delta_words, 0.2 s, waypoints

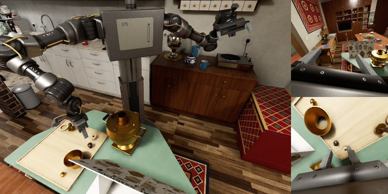R -339 589 463, 0 100 0, -73 0 69, 46. L 424 157 701, -28 15 -95, -88 37 31, 110. Base. Camera 713, -1 60 80, 100 1 0

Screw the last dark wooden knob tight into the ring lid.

R left 2 away 1 tipaway 0 L left 3 up 1 near 1 tipaway 0 B502500518
